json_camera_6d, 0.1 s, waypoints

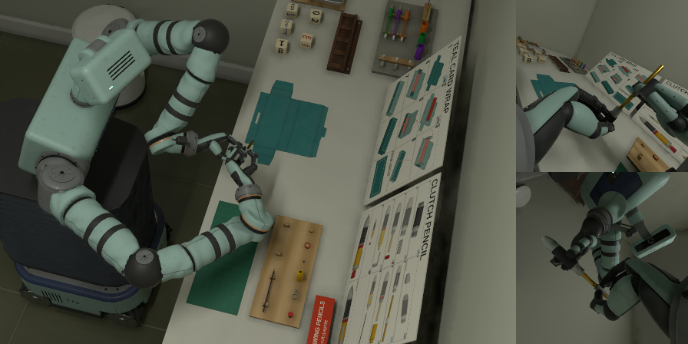R -24 -62 1920, 41 -79 46, -86 -50 -9, 0, tips 15 30 90, 16 47 91, 6 38 54. L -49 -33 1982, 74 67 -9, -63 65 -43, 10, tips 12 -27 105, 18 -50 105, 3 -50 105. Base. Camera 1777, 2 -53 -84
{"right": {"position": [-0.024, -0.062, 1.920], "rotation": [-0.304, 0.353, 0.885, -0.860, -0.502, -0.095], "gripper": 0.000, "thumb": [0.015, 0.030, 0.090], "index": [0.016, 0.047, 0.091], "middle": [0.006, 0.038, 0.054]}, "left": {"position": [-0.049, -0.033, 1.982], "rotation": [0.224, -0.374, -0.900, -0.633, 0.646, -0.426], "gripper": 0.010, "thumb": [0.012, -0.027, 0.105], "index": [0.018, -0.050, 0.105], "middle": [0.003, -0.050, 0.105]}, "base": [0.000, 0.000, 0.000]}

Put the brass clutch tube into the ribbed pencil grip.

{"right": {"position": [-0.024, -0.060, 1.924], "rotation": [-0.303, 0.354, 0.885, -0.860, -0.502, -0.095], "gripper": 0.000, "thumb": [0.016, 0.033, 0.089], "index": [0.016, 0.044, 0.090], "middle": [0.006, 0.037, 0.055]}, "left": {"position": [-0.049, -0.033, 1.982], "rotation": [0.228, -0.384, -0.895, -0.623, 0.648, -0.437], "gripper": 0.000, "thumb": [0.013, -0.048, 0.097], "index": [0.017, -0.039, 0.101], "middle": [0.004, -0.042, 0.102]}, "base": [0.000, 0.000, 0.000]}
